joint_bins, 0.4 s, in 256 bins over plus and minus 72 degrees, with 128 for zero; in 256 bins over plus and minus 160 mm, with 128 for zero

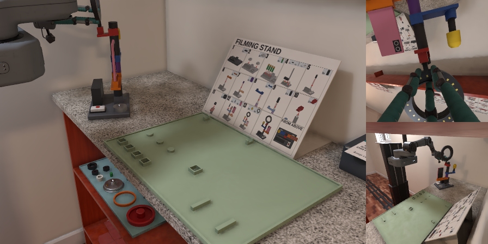R joints -7 -88 72 68 -110 132 66, 438 349 1221, 89 -44 -10, 33 79 -52, 29. Torso joints 976. Camera -2 -810 1386, 52 74 -43, 82 -57 -1

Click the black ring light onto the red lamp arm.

128 128 127 129 128 128 128 41 128
